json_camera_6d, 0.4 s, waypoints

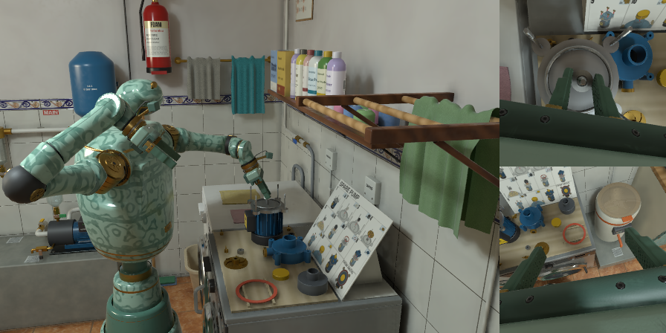R -211 -19 1192, 75 64 18, 7 19 -98, 110. L 70 110 1705, 50 84 21, -9 29 -95, 28. Base. Camera 797, 0 -96 -28
{"right": {"position": [-0.211, -0.019, 1.192], "rotation": [0.661, -0.745, -0.094, 0.072, 0.188, -0.979], "gripper": 0.110}, "left": {"position": [0.070, 0.110, 1.705], "rotation": [0.863, -0.457, -0.215, -0.085, 0.289, -0.954], "gripper": 0.028}, "base": [0.000, 0.000, 0.000]}

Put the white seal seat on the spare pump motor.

{"right": {"position": [-0.211, -0.018, 1.192], "rotation": [0.660, -0.745, -0.094, 0.072, 0.188, -0.980], "gripper": 0.110}, "left": {"position": [0.069, 0.120, 1.707], "rotation": [0.863, -0.455, -0.219, -0.093, 0.282, -0.955], "gripper": 0.000}, "base": [0.000, 0.000, -0.001]}
